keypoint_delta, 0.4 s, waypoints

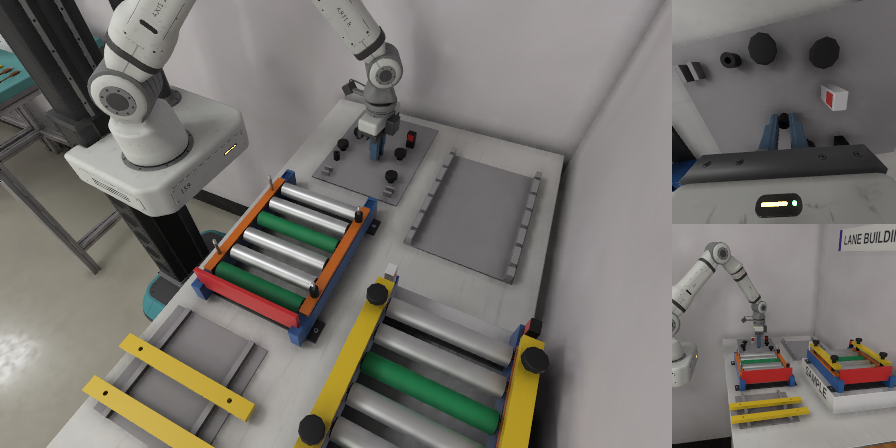R 82 616 724, -1 100 0, 56 1 83, 14. Base. Camera 1501, -2 78 63, 100 3 0

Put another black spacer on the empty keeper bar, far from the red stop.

R493467495508501512492501489 B500500500
